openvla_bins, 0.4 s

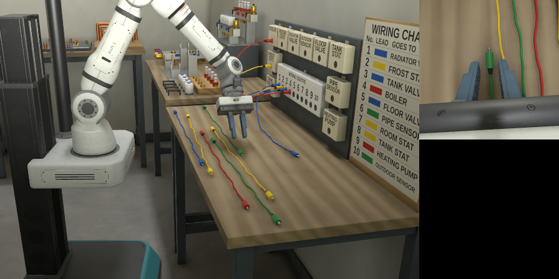R 93 -17 1432, 13 96 -25, -97 7 -22, 23. Base. Camera 526, 0 -94 -33

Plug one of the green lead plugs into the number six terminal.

133 151 127 128 130 129 54 128 128 128
